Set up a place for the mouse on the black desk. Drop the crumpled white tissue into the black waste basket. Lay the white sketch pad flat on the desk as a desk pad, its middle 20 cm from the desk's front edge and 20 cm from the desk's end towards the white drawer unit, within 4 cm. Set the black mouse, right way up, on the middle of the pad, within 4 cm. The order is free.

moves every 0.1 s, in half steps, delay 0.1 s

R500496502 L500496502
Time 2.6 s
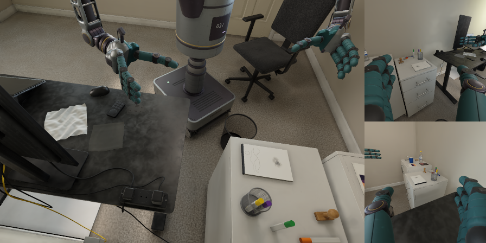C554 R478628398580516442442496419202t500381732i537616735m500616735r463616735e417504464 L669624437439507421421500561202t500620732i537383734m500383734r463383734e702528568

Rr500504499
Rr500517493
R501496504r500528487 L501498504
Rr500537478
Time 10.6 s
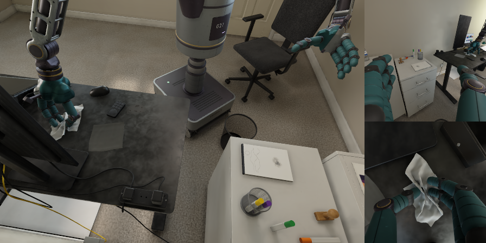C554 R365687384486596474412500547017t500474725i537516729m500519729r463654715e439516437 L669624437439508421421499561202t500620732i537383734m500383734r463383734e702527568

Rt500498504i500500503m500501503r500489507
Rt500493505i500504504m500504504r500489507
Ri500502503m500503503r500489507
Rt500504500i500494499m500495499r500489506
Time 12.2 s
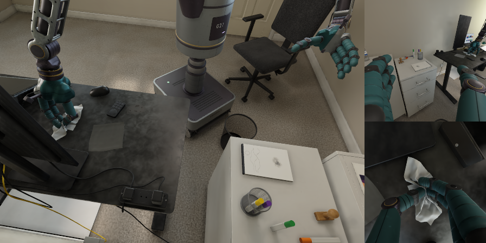C554 R365686385484596476412498547000t500485727i537492726m500513733r463628730e441515436 L669624437439508421421499561202t500620732i537383734m500383734r463383734e702527568

R507416503t500517492
R515402503500498498500t500515494i500500501m500480493r500498501
R534400506500494498500t500518492i500499500m500478491
R556410508502492498500i500498500m500477491r500499500
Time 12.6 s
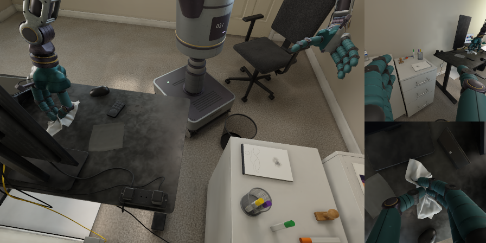C554 R368669385484595474412498547000t500486728i537490726m500513734r463624732e444502439 L669624437439507421421499561202t500620732i537383734m500383734r463383734e702528568

R581428509502488498500t500519491i500497499m500476490
R599450508502486498500
R606470511502486498500r500501500
R610482510502486498500t500519491i500499500e538456509
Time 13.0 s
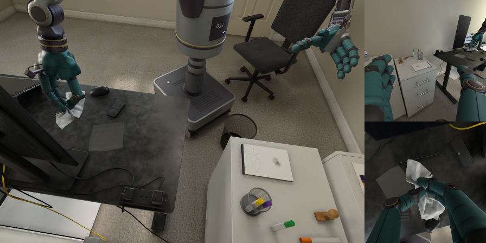C554 R385656386486595472408498539000t500486728i537488725m500514734r463623732e451484445 L669624437439507421421499561202t500620732i537383734m500383734r463383734e702528568

R612486510501484496500m500475490e534462510
R596488511503486495500e526472507
R552492509e516488501
R515498505t500520490e509502492
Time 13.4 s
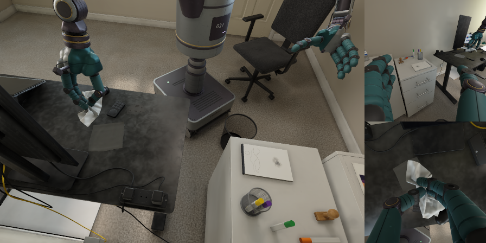C554 R406653387489595472405498530000t500486729i537487725m500514735r463624732e457474449 L669624437439507421421499561202t500620732i537383734m500383734r463383734e702528568

Ri500499500e506508491
Rt500517492i500502501m500477491r500498501
Rt500512495i500505503m500481493r500493503
R530492507500496500500t500507498i500509505m500485495r500492503
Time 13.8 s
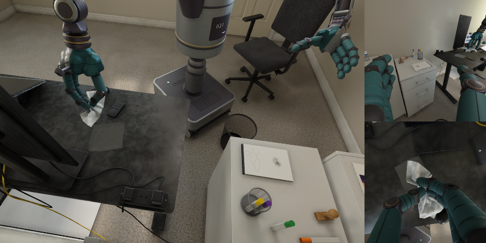C554 R407654387491596472404499529000t500487729i537487726m500514735r463623733e458474449 L669624437439508421421499561202t500620732i537383734m500383734r463383734e701527568

R573488509500490500500t500506498i500508504m500486495r500497501
R606486511498486500500t500508497i500503502m500485495r500502499
R612486514500484500500t500511495i500498499m500482493r500505498
R611488516500484498500t500514494i500495498m500480492r500505498
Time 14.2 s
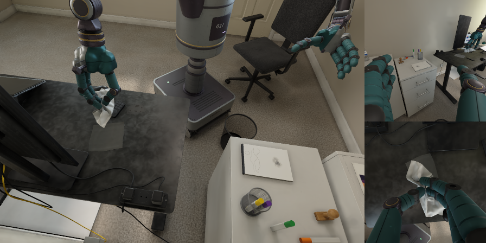C554 R423652389492595471402499522000t500486730i537495730m500513736r463619734e458469453 L669624437439507421421499562202t500620732i537383734m500383734r463383734e701527568

R610490514500484498500t500517492i500493497m500478491
R609494518502484498500t500520490i500493496m500476489
R610494520501484496500t500522489i500493496m500473488
R613496520499484496500e472502515
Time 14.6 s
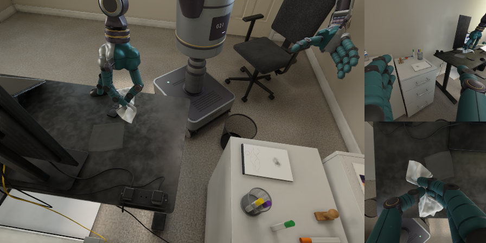C554 R444650391494595471401498512000t500486730i537489727m500513736r463623733e458464459 L669624437439507421421499561202t500620732i537383734m500383734r463383734e702528568

R608498523499486496500i500498499e477504508
R608498523499484496500e493506497
R610498522501484496500e502506491
R610498524501484496500t500519490i500502501m500475489e508508486 L500498502
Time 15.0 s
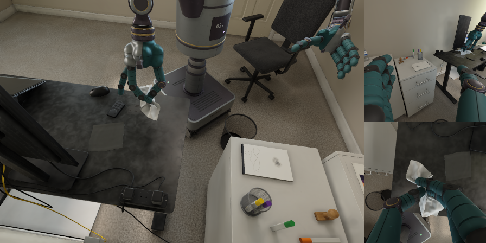C554 R471650395498595470400498500000t500486730i537485724m500513736r463623733e455464461 L669624437439508421421499561202t500620732i537383734m500383734r463383734e702527568

R609500527499484496500t500522489i500500501m500473488e512510479
R609500529499484496500t500519490i500502501m500475489e516514475
R609500529501484496500t500515493i500504502m500479491r500496502e517516470
R607502529501484496500t500513494i500506503m500480492r500497501e520520468
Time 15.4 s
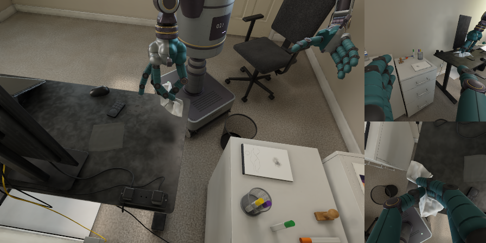C554 R494650400502595470401499489000t500486730i537486726m500513736r463623733e457465457 L669624437439508421421499561202t500620732i537383734m500383734r463383734e702527568

R605504529500484498500t500508497i500508505m500484494r500497501e524524463
R605506531500484498500t500507497i500507504m500485494r500501500e527528458
R606506533501484496500i500504502r500503499e531532458
R604512534501484496500e532538453
